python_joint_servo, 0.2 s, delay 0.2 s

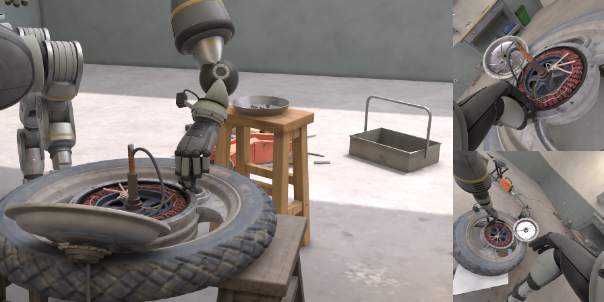R joints 29 -1 -65 135 -52 -97 39, 427 64 646, 0 0 -100, 100 0 0, 81, tips 13 -10 103, 18 89 104, 3 90 105, -11 90 102, -24 88 86. L joints 93 29 -105 28 -4 33 63, 702 283 330, 0 0 -100, -59 81 0, 0, tips 13 -33 104, 20 -46 105, 5 -45 105, -8 -34 53, -18 -33 48. Torso joints 22. Camera 1586 -136 713, -83 46 -31, 49 87 0
right.servo_j([0.508, -0.018, -1.141, 2.356, -0.904, -1.694, 0.688])
right.gripper.move(0.081)
right.move_thumb(0.013, -0.010, 0.103)
right.move_index(0.018, 0.089, 0.104)
right.move_middle(0.003, 0.090, 0.105)
right.move_ring(-0.011, 0.090, 0.102)
right.move_little(-0.024, 0.088, 0.086)
left.servo_j([1.616, 0.501, -1.834, 0.483, -0.076, 0.568, 1.092])
left.gripper.move(0.000)
left.move_thumb(0.013, -0.033, 0.104)
left.move_index(0.020, -0.046, 0.105)
left.move_middle(0.005, -0.045, 0.105)
left.move_ring(-0.008, -0.034, 0.053)
left.move_little(-0.018, -0.033, 0.048)
torso.move(0.022)

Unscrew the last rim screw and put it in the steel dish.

left.servo_j([1.490, 0.654, -1.546, 0.912, 0.073, -0.057, 1.200])
left.move_thumb(0.014, -0.039, 0.103)
left.move_index(0.019, -0.043, 0.105)
left.move_middle(0.005, -0.042, 0.104)
left.move_ring(-0.008, -0.034, 0.050)
left.move_little(-0.017, -0.033, 0.047)
